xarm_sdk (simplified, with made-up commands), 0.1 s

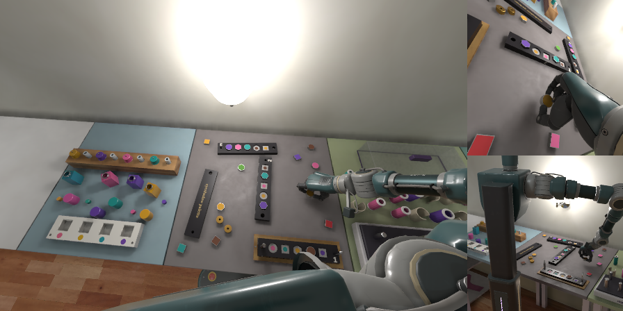R 328 -350 33, 0 0 -100, 63 78 0, 14, tips 17 27 106, 17 67 108, 7 44 67, -10 41 59, -21 41 53. Base. Camera 119 -18 753, 52 -9 -85, -17 -99 0
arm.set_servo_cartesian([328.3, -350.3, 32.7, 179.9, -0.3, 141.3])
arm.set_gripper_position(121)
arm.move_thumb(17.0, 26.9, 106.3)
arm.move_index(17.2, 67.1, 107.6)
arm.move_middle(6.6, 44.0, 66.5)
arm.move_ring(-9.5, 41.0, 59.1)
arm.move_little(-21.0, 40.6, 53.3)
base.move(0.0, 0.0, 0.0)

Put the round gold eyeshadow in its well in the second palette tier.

arm.set_servo_cartesian([336.0, -308.8, 50.8, 179.9, -0.3, 142.8])
arm.set_gripper_position(0)
arm.move_thumb(17.1, 29.8, 105.3)
arm.move_index(17.3, 64.1, 106.6)
arm.move_middle(6.7, 44.3, 66.6)
arm.move_ring(-9.6, 41.2, 59.0)
arm.move_little(-20.6, 40.6, 53.1)
